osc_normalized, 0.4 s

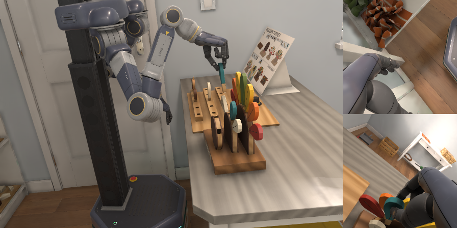R 474 -243 1033, 22 1 -98, 96 17 22, 2, tips 15 33 124, 16 54 126, 7 45 63, -10 43 55, -22 42 50. L 92 359 562, -42 0 -91, -91 0 42, 96, tips 15 12 123, 21 -106 124, 4 -106 125, -13 -107 122, -28 -104 102. Base. Camera 469 -1275 1310, -17 90 -40, 99 13 -11

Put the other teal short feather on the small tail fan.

[0.047, -0.287, -0.242, -0.080, 0.000, 0.005, 1.00, 0.000, 0.000, 0.000, 0.000, 0.000, 0.000, 0.000, 0.000, 0.000, 0.000, 0.000, 0.000, 0.000, 0.000, 0.000, 0.000, 0.000, 0.000, 0.000, 0.000, 0.000, -1.00, 0.000, 0.000, 0.000, 0.000, 0.000, 0.000, 0.000, 0.000, 0.000, 0.000, 0.000, 0.000, 0.000, 0.000, 0.000, 0.000, 0.000, 0.000]
